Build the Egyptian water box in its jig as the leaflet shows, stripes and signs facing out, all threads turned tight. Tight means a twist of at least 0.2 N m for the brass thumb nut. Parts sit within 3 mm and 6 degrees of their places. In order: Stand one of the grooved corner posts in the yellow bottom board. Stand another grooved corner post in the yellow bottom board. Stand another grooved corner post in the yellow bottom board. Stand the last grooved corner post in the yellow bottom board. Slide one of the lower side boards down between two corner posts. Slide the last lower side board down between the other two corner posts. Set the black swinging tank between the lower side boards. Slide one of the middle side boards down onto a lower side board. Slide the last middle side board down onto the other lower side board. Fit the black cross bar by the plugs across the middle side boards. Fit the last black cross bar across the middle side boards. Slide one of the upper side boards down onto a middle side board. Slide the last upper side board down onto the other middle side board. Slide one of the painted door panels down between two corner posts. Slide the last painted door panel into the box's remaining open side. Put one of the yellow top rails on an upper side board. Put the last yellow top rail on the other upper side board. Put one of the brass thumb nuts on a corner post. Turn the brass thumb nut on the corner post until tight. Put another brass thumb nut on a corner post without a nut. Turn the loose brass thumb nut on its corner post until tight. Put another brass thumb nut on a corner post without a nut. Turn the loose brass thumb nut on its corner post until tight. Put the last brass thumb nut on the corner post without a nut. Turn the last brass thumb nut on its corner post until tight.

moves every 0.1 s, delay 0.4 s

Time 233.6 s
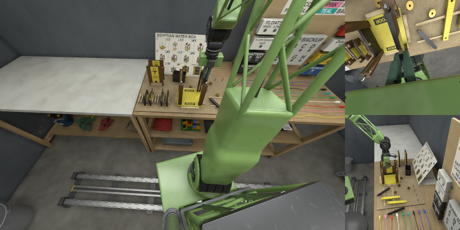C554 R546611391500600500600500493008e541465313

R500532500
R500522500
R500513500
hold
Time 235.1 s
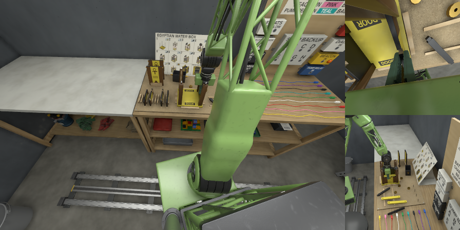C554 R546637391500600500600500493008e542473335

R500487500
R500475499
R500463500
R500453501
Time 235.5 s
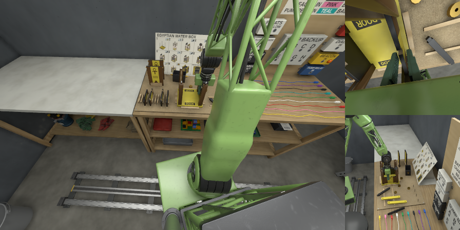C554 R546638391500600500600500493021e542473335

R499448500500499500500
R497448504500497500500
R494449511500493500500
R489456521500486500540
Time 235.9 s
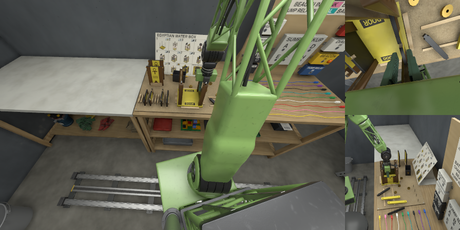C554 R546625391500600500600500493021e541467320

R482468531500477499540
R477483540499472499540
R475496544499469500540
R474504544500468500529
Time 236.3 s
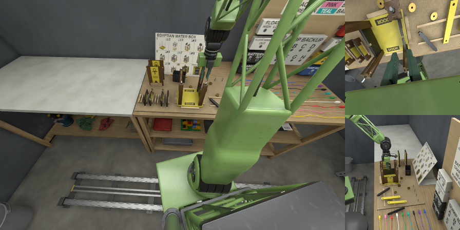C554 R544602394500600501600500501021e539464306

R474507544501469500500
R474507544501469500500
R475508544501469500500
R475511543501469500500
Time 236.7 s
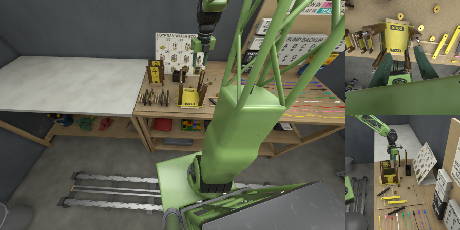C554 R534596411501600500591500542068e536467318

R475516542501470500500
R477525539501472500500
R481536533501477500500
R486543524501483500500
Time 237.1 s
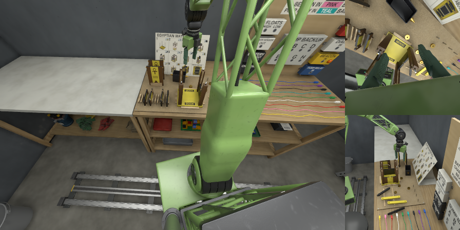C554 R523599430501600501562499579076e531473335

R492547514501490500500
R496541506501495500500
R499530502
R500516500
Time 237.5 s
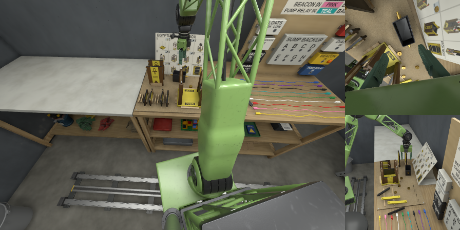C554 R514611445501600502528498596076e526482353

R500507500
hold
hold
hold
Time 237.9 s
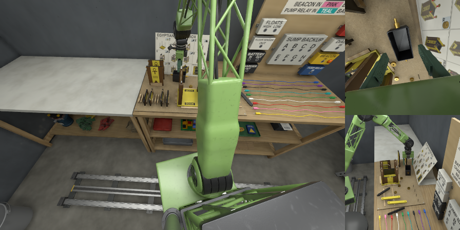C554 R513627448501600502521498598076e525486362

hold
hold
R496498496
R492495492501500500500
